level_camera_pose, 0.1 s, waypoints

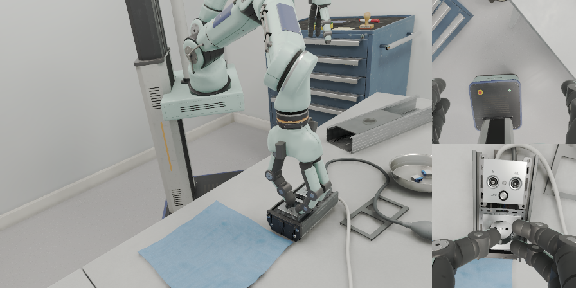R 115 440 605, 1 100 -1, 69 -1 -72, 13, tips 0 -16 173, 15 20 176, -15 19 176. L 387 246 1404, 0 100 0, 2 0 -100, 152, tips 0 92 177, 15 -91 178, -15 -91 178. Camera 1273, -6 43 90, 99 13 0
R529610401501600499569499428013t500500500i500500500m500500500 L597561601500600500502500400152t500500500i500500500m500500500

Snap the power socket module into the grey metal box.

R529605401501600499569499428043t500481504i500514502m500514503
